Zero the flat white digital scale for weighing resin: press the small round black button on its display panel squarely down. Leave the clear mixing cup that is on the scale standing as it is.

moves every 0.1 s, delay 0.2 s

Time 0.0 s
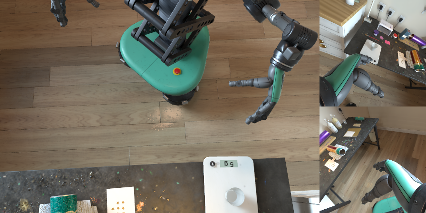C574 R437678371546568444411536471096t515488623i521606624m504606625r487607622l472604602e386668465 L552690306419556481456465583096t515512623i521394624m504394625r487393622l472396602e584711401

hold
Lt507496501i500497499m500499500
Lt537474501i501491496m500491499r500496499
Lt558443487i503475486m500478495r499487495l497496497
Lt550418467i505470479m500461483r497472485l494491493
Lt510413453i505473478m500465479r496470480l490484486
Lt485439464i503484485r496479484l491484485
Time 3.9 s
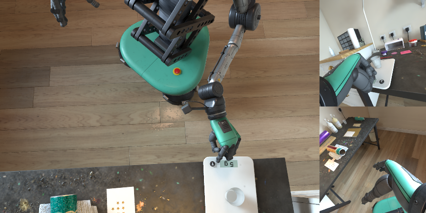C574 R437678371546568444411536471096t515488623i521606624m504606625r487607622l472604602e386668465 L542731270498574433453558566000t521456580i518452625m506456574r490460566l478462560e570719395

hold
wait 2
L500500500
L499502499
L498504498
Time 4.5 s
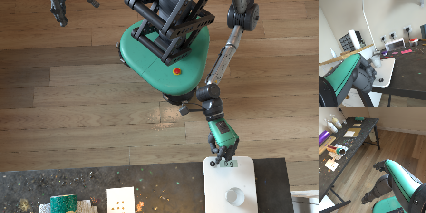C574 R437678371546568444411536471096t515488623i521606624m504606625r487607622l472604602e386668465 L542732269499573432453560565000t521456580i518452625m506456574r490460566l478462560e569719395

L498504498
L498504498
L498504498
L497504498
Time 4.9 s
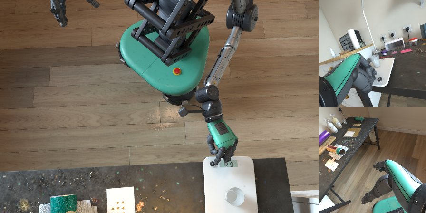C574 R437678371546568444411536471096t515488623i521606624m504606625r487607622l472604602e386668465 L541734269499573432453560565000t521456580i518452625m506456574r490460566l478462560e568720395

L497504498
L498504498
L499504499
L499505499
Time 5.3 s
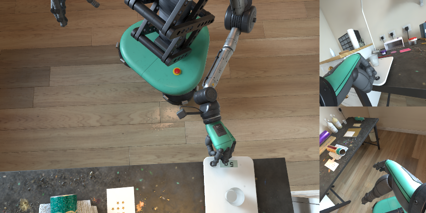C574 R437678371546568444411536471096t515488623i521606624m504606625r487607622l472604602e386668465 L540736268499573432453560565000t521456580i518452625m506456574r490460566l478462560e567720394

L499505499
L499505499
L499504500
L500503500
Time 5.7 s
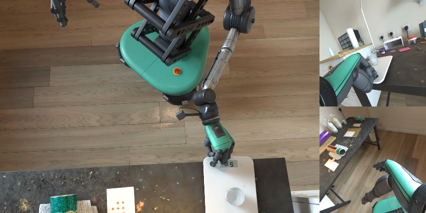C574 R437678371546568444411536471096t515488623i521606624m504606625r487607622l472604602e386668465 L539738267499573432453560565000t521456580i518452625m506456574r490460566l478462560e566721394

L500502500
L500503500i499500500
L500504500
L500504500
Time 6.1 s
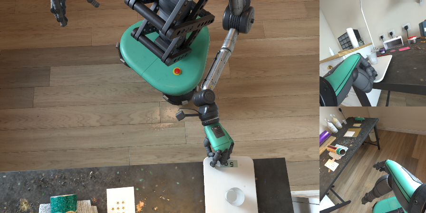C574 R437678371546568444411536471096t515488623i521606624m504606625r487607622l472604602e386668465 L539739267499573432453560565000t521456580i517452625m506456574r490460566l478462560e565721394

L500500500i500501500
hold
Li500502499
hold
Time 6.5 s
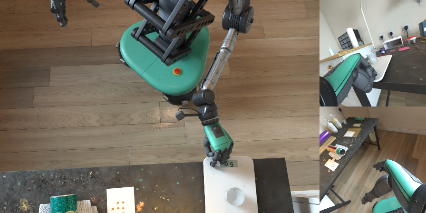C574 R437678371546568444411536471096t515488623i521606624m504606625r487607622l472604602e386668465 L539739267499573432453560565000t521456580i517451625m506456574r490460566l478462560e565721394

Li500503499
Li499500500
L501499500
L501493501i500503499
L501485503i500502499
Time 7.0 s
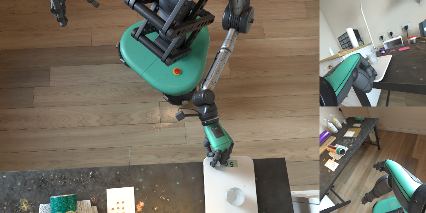C574 R437678371546568444411536471096t515488623i521606624m504606625r487607622l472604602e386668465 L539739267499573432453560565000t521456580i517451625m506456574r490460566l478462560e565721394

L500474508i500502499
L500468516i500499500
L501467527e513495517
L501469535e514493524
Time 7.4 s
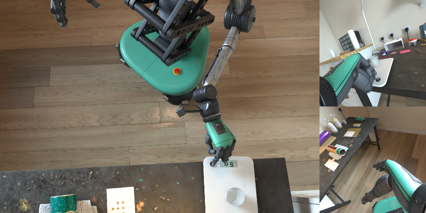C574 R437678371546568444411536471096t515488623i521606624m504606625r487607622l472604602e386668465 L539729271499573432453560565000t521456580i517453624m506456574r490460566l478462560e568720396

L501475539e511492528
L501481537e516489526
L500488529e519487517
L500492519500500499500e514490511
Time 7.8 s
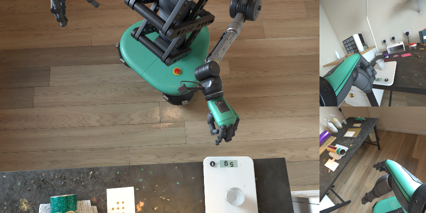C574 R437678371546568444411536471096t515488623i521606624m504606625r487607622l472604602e386668465 L539719287499573432453560565000t521456580i517452624m506456574r490460566l478462560e574716407

L500497509e505495506
L500500503e501499502
hold
hold
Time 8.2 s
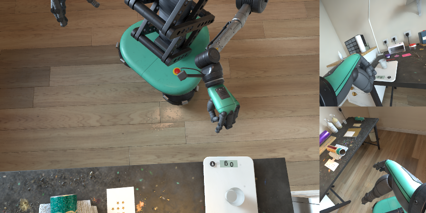C574 R437678371546568444411536471096t515488623i521606624m504606625r487607622l472604602e386668465 L539717292500573432454560565000t521456580i517452624m506456574r490460566l478462560e577714410

Li500499501
Lt499500509i499490503m500500505r500500501
Lt498509530i499471505m499495524r500501516l501502506
Lt495534542i501459502m498472544r498486542l500498528
Lt495551532i503454497m498449544r497456553l497471546
Lt497544514i502471496m499444525r497441537l492442537
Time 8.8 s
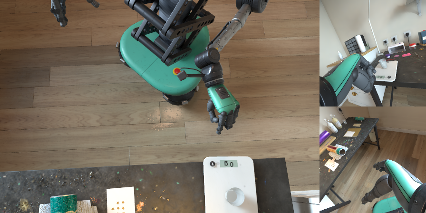C574 R437678371546568444411536471096t515488623i521606624m504606625r487607622l472604602e386668465 L539717292500573432454560565000t520459601i516433629m505455591r490462576l478463564e577714410

Lt499527500i503485496r499449513l494439513
Lm500484499r500473499l498465497
Lm500495499r501488498l501487495
Ll501494497
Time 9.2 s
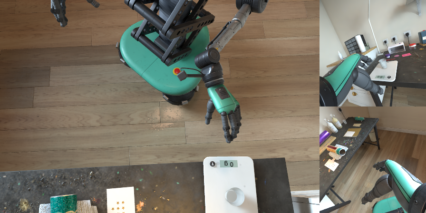C574 R437678371546568444411536471096t515488623i521606624m504606625r487607622l472604602e386668465 L539717292500573432454560565096t516509624i520396625m504397626r487400623l471404607e577714410

hold
hold
hold
hold
